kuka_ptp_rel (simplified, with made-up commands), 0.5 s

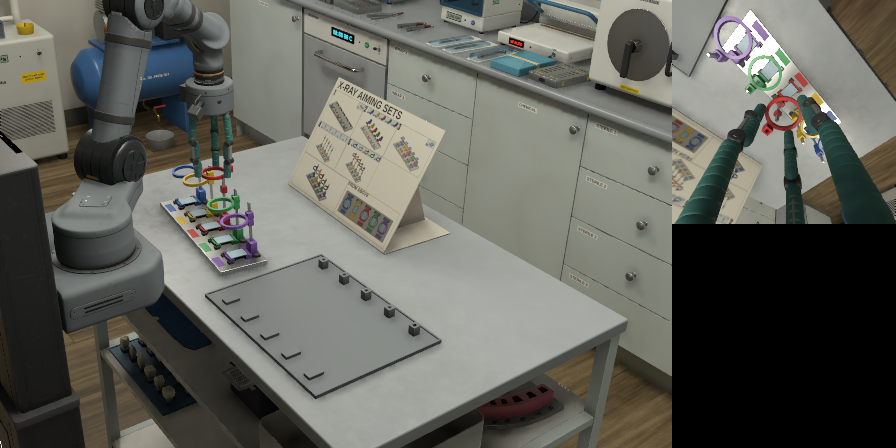R joints -53 29 13 113 -17 63 -76, 436 252 169, 0 -1 -100, -99 12 0, 57. Torso joints 784. Base. Camera -405 -1285 951, 54 70 -47, 80 -60 2

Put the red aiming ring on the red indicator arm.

PTP_REL {A1 -1.90, A2 0.15, A3 -0.35, A4 2.12, A5 0.30, A6 -2.57, A7 2.36}
GRIP(51.1)
